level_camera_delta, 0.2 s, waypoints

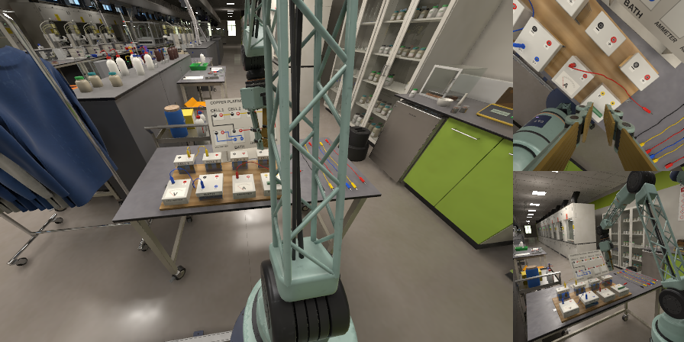R 30 402 698, 12 97 -19, 71 5 70, 26. Base. Camera 645, 0 63 78, 100 0 0

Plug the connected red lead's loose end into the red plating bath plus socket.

R508500504500495496500 B500500500
